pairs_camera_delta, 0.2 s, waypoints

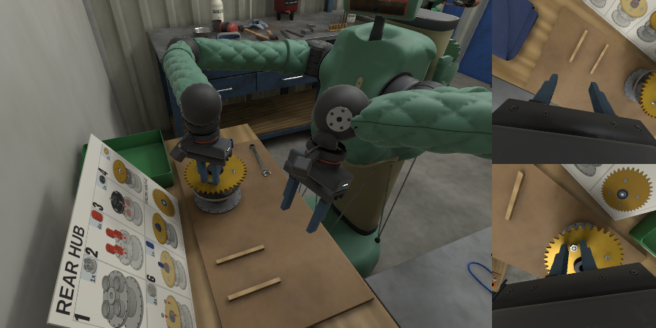R -91 38 726, 1 77 63, -93 -22 28, 23. L 103 97 551, -23 86 46, -60 -50 62, 60. Camera 616, -1 -77 -63

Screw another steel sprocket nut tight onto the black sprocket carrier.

R: position x=+0 y=+0 z=+1 rotation rx=-0.3 ry=-22.7 rz=-18.6 | L: position x=+0 y=+0 z=+0
